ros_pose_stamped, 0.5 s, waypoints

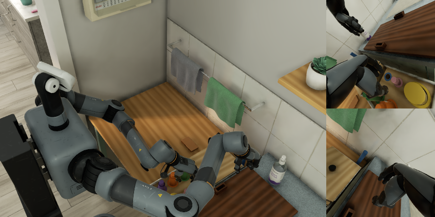R 629 -363 239, -13 -10 -99, 99 -6 -13, 47, tips 17 15 124, 26 79 125, 6 79 124, -13 40 66. L 445 -225 136, 1 4 -100, -86 51 1, 37, tips 17 -20 124, 26 -74 124, 6 -74 125, -13 -40 67. Base. Camera -88 -843 1354, 40 59 -70, 83 -56 0
right_pose: {position: {x: 0.6294, y: -0.3634, z: 0.2389}, orientation: {x: -0.725, y: -0.684, z: 0.084, w: 0.009}}
right_gripper: {position: 0.0475}
right_thumb: {thumb_x: 0.0169, thumb_y: 0.0150, thumb_z: 0.1237}
right_index: {index_x: 0.0265, index_y: 0.0791, index_z: 0.1248}
right_middle: {middle_x: 0.0056, middle_y: 0.0788, middle_z: 0.1244}
right_ring: {ring_x: -0.0131, ring_y: 0.0403, ring_z: 0.0664}
left_pose: {position: {x: 0.4452, y: -0.2250, z: 0.1365}, orientation: {x: -0.494, y: 0.869, z: 0.013, w: 0.015}}
left_gripper: {position: 0.0371}
left_thumb: {thumb_x: 0.0167, thumb_y: -0.0200, thumb_z: 0.1236}
left_index: {index_x: 0.0260, index_y: -0.0736, index_z: 0.1244}
left_middle: {middle_x: 0.0056, middle_y: -0.0737, middle_z: 0.1245}
left_ring: {ring_x: -0.0131, ring_y: -0.0401, ring_z: 0.0666}
base: {forward: 0.0000, left: 0.0000, turn_left: 0.000}

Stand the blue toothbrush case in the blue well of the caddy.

right_pose: {position: {x: 0.7260, y: -0.2845, z: 0.2132}, orientation: {x: -0.750, y: -0.660, z: -0.003, w: 0.030}}
right_gripper: {position: 0.0472}
right_thumb: {thumb_x: 0.0169, thumb_y: 0.0151, thumb_z: 0.1237}
right_index: {index_x: 0.0263, index_y: 0.0784, index_z: 0.1248}
right_middle: {middle_x: 0.0056, middle_y: 0.0788, middle_z: 0.1243}
right_ring: {ring_x: -0.0133, ring_y: 0.0404, ring_z: 0.0659}
left_pose: {position: {x: 0.4647, y: -0.1168, z: 0.1904}, orientation: {x: -0.622, y: 0.783, z: 0.003, w: -0.001}}
left_thumb: {thumb_x: 0.0166, thumb_y: -0.0201, thumb_z: 0.1236}
left_index: {index_x: 0.0258, index_y: -0.0737, index_z: 0.1244}
left_middle: {middle_x: 0.0056, middle_y: -0.0743, middle_z: 0.1245}
left_ring: {ring_x: -0.0133, ring_y: -0.0399, ring_z: 0.0662}
base: {forward: 0.0000, left: 0.0000, turn_left: 0.001}
